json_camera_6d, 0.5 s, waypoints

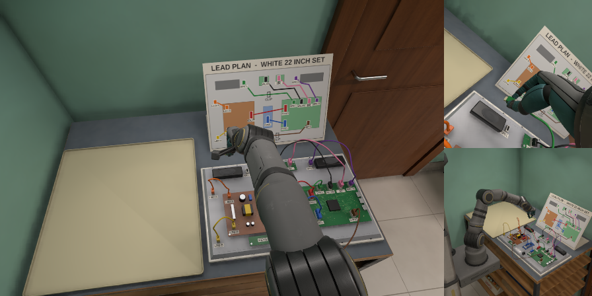R 22 6 752, -13 56 82, -10 -83 55, 2, tips 15 29 104, 13 48 106, 6 38 53. Base. Camera 1601, 0 -59 -81
{"arm": {"position": [0.022, 0.006, 0.752], "rotation": [-0.986, 0.005, -0.165, -0.097, -0.827, 0.554], "gripper": 0.002, "thumb": [0.015, 0.029, 0.104], "index": [0.013, 0.048, 0.106], "middle": [0.006, 0.038, 0.053]}, "base": [0.000, 0.000, 0.000]}

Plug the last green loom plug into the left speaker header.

{"arm": {"position": [0.054, -0.001, 0.747], "rotation": [-0.953, 0.248, 0.176, -0.116, -0.832, 0.542], "gripper": 0.000, "thumb": [0.017, 0.051, 0.095], "index": [0.018, 0.025, 0.095], "middle": [0.006, 0.038, 0.054]}, "base": [0.000, 0.000, 0.000]}
